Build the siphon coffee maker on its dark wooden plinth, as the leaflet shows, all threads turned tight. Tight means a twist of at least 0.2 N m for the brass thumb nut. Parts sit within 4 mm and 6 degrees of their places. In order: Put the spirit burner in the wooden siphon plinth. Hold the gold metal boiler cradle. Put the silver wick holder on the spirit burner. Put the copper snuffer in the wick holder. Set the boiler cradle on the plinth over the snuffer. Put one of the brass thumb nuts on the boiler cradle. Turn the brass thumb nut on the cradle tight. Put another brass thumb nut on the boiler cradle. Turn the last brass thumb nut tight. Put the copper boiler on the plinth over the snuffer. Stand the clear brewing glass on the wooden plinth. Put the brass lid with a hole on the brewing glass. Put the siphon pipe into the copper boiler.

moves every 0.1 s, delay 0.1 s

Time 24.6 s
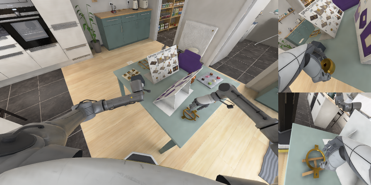C551 R610658340500600500400500504034t516533634i525590635m507575635r489543572e638592258 L503658382500600500484500401050t513482634i526415635m507417635r489453560e421614313

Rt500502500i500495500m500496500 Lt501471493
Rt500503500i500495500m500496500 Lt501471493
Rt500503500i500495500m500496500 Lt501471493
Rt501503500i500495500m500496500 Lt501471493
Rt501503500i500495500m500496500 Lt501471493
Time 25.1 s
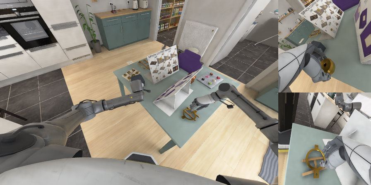C551 R610658340500600500400500504023t516536634i525582635m507568635r489543572e638592257 L503658382500600500484500401050t513482634i526415635m507417635r489453560e420614313

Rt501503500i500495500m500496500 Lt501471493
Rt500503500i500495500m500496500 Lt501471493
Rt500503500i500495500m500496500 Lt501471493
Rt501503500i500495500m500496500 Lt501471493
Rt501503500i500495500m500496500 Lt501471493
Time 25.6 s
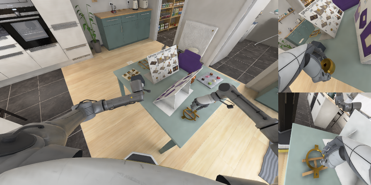C551 R610658340500600500400500504011t517541634i525574635m507562635r489543572e638592257 L503658382500600500484500401050t513482634i526415635m507417635r489453560e420614313

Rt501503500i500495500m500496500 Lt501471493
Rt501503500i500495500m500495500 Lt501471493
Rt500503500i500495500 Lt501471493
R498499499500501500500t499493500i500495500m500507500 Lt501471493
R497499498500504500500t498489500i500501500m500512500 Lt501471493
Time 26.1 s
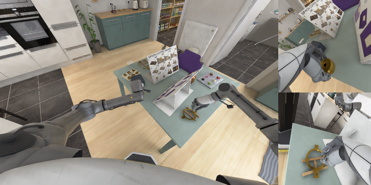C551 R610658340500600500400500504000t518545634i525566636m507556635r489543572e638592257 L503658382500600500484500401050t513482634i526415635m507417635r489453560e420614313

R495500497500508500500t498487500i500505500m500514500 Lt501471493
R492501495500513500500t498488500i500509500m500512500 Lt501471493
R490501494501517500500t498489500i500510500m500511500 Lt501471493
R490501494501518500500t498489500i500511500m500510500 Lt501471493
R490501495501516500500t498489500i500511500m500510500 Lt501471493
